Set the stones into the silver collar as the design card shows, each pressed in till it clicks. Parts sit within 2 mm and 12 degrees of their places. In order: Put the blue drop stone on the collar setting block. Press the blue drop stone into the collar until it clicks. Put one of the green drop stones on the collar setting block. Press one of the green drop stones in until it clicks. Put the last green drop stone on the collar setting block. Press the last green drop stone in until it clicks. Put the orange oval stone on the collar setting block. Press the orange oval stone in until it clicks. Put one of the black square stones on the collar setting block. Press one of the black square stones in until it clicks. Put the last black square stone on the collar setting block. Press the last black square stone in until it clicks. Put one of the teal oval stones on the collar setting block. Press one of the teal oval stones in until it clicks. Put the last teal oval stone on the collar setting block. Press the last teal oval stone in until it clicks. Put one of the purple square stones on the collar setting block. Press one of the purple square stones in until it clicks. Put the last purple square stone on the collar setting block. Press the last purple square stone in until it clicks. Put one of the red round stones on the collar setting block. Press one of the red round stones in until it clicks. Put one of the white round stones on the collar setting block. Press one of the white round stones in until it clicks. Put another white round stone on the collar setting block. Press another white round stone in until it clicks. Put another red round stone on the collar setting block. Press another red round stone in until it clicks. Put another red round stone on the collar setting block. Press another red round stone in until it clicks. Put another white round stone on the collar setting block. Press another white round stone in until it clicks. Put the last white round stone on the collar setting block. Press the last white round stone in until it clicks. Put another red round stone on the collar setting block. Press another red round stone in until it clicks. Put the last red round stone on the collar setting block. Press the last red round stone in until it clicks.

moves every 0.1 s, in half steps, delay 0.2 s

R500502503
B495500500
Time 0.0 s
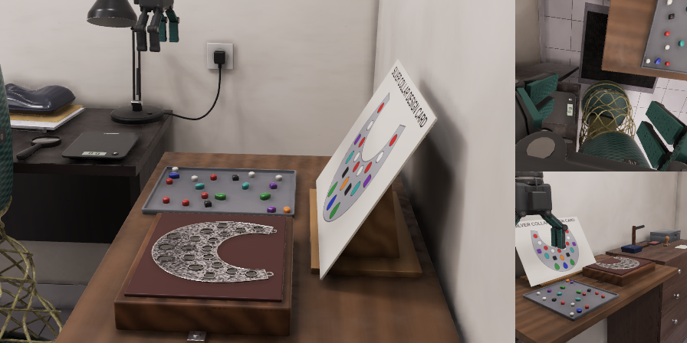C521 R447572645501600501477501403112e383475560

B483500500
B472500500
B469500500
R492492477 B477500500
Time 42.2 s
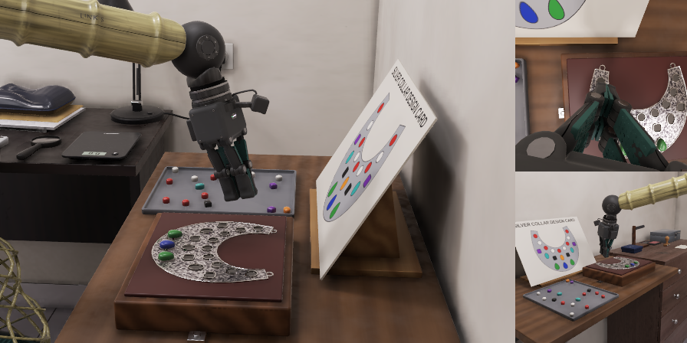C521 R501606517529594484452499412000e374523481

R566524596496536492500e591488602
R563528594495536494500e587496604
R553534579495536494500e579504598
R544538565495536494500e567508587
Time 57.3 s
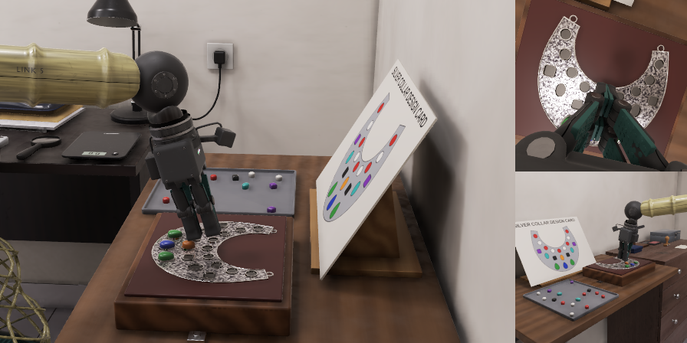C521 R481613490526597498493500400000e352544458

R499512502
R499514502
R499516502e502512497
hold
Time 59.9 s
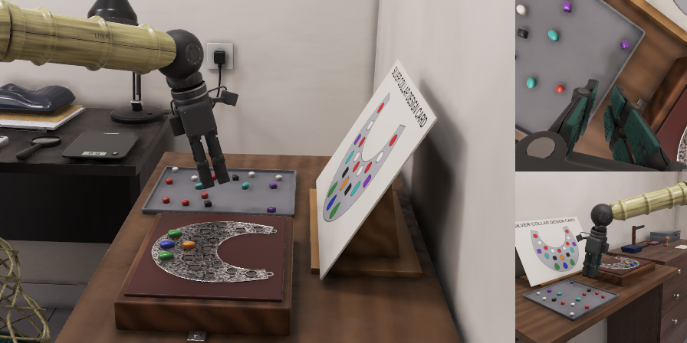C521 R482616556525597505522500403021e380534478

R500528517500494500500
R499518504500496500500
R500508500e502512494
hold
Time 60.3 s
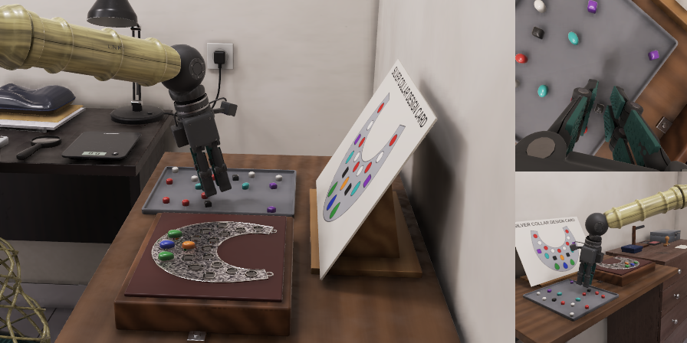C521 R482622562525597507528500404021e384536480

hold
hold
R505490504
R509482504
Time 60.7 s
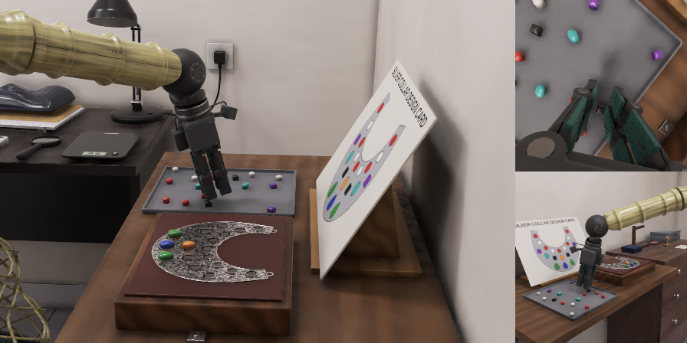C521 R482623562525597507529500404021e384537479

R520470507
R526460509
R526460509
R520468507e509494512
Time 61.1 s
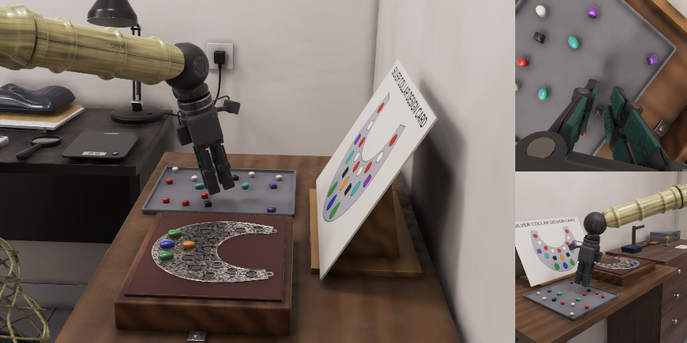C521 R486617563525597507529500404021e385535482

R514478505
R508488503
R503494502
hold
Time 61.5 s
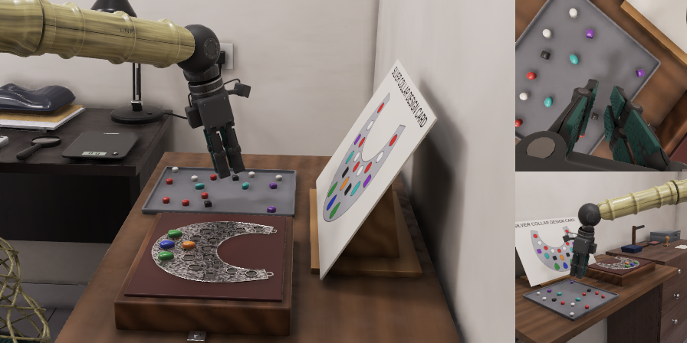C521 R489612564525597507529500404021e386533484

hold
hold
hold
R494502498
R486508492502502501500
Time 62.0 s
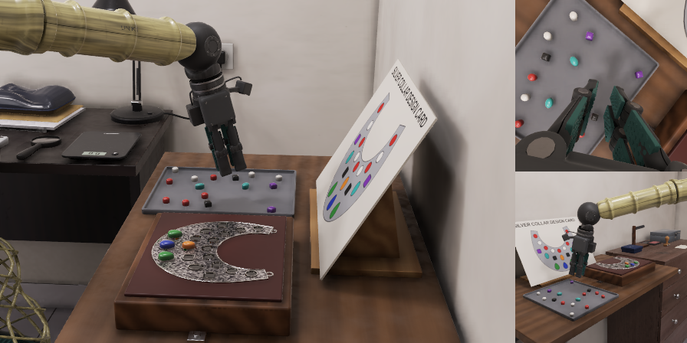C521 R489612564525597507529500404021e386533484

R475524487
R472538484500504500500
R477542488e490516483
R486536495500502500500e497518488
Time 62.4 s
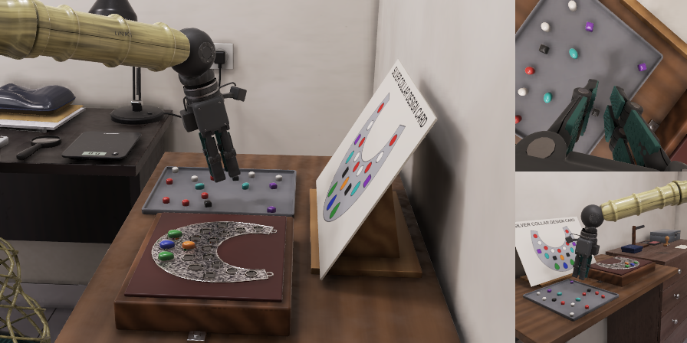C521 R485617562525597507527500404021e384534481

R494526498500502500500
R498516499
hold
R500502500
